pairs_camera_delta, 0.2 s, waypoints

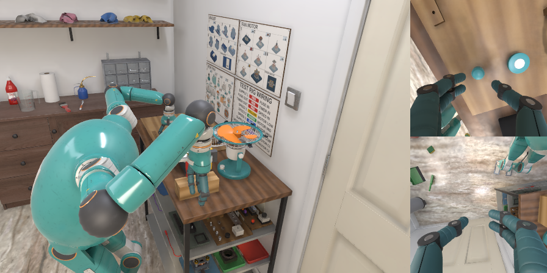R -17 159 783, -2 90 44, -29 -43 86, 36, tips 0 -27 145, 12 26 147, -12 26 146. L -206 10 1655, -4 89 45, 100 5 -1, 45, tips 0 32 146, 12 -31 147, -12 -31 146. Base. Camera 821, 3 -90 -44

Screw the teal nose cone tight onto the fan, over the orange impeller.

R: position x=+0 y=+0 z=+0 thumb thumb_x=+0 thumb_y=+0 thumb_z=+0 index index_x=+0 index_y=+0 index_z=-1 middle middle_x=+0 middle_y=+0 middle_z=+0 | L: position x=-1 y=+5 z=+4 grip=+1 thumb thumb_x=+0 thumb_y=+0 thumb_z=+0 index index_x=+0 index_y=-1 index_z=+0 middle middle_x=+0 middle_y=+0 middle_z=+0 | base forward=+0 left=+0 turn_left=+0.0
